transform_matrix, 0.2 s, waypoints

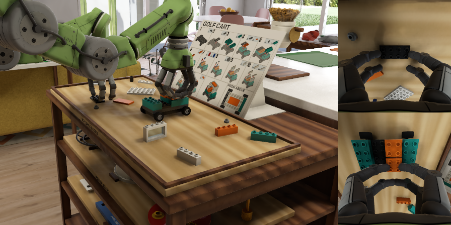R 566 -75 78, 0 0 -100, 100 3 0, 16, tips 19 -17 131, 18 16 132, -18 6 130, -18 -6 130. L 437 197 27, 1 0 -100, 5 100 0, 54, tips 18 35 135, 18 -35 135, -18 -35 135, -18 36 135. Base. Camera -14 -950 404, 50 80 -34, 85 -53 1
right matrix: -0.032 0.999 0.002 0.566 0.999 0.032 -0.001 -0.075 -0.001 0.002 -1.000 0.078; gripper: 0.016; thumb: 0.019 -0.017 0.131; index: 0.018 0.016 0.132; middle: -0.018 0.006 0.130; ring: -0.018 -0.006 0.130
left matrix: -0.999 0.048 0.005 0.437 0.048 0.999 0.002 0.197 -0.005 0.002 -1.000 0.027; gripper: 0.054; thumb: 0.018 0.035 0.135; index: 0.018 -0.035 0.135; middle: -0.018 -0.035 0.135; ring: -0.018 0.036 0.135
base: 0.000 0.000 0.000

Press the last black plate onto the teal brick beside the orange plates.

right matrix: -0.024 1.000 0.004 0.562 1.000 0.024 0.003 -0.074 0.003 0.004 -1.000 0.060; gripper: 0.001; thumb: 0.018 -0.008 0.126; index: 0.018 0.002 0.125; middle: -0.018 -0.004 0.124; ring: -0.018 0.003 0.124
left matrix: -0.999 0.039 -0.003 0.437 0.039 0.999 0.001 0.197 0.003 0.000 -1.000 0.026; gripper: 0.055; middle: -0.018 -0.036 0.135; ring: -0.018 0.035 0.136
